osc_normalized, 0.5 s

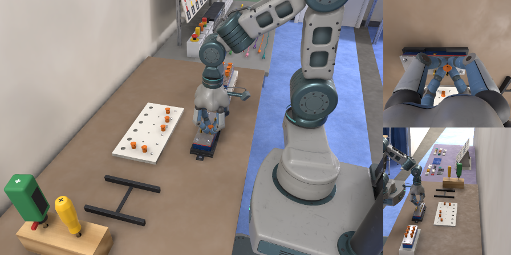R 348 -137 75, 0 0 -100, 66 75 -1, 10, tips 0 -14 156, 14 0 157, 0 15 157, -14 0 156. Base. Camera 164 562 654, 26 -73 -63, -94 -33 -1

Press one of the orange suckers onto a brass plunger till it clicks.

[0.001, 0.000, -0.045, 0.000, 0.000, 0.000, 1.00, 0.000, -0.008, 0.005, 0.000, 0.000, 0.000, 0.000, 0.000, 0.000, 0.000, 0.000, 0.000, 0.000, 0.000, 0.000]
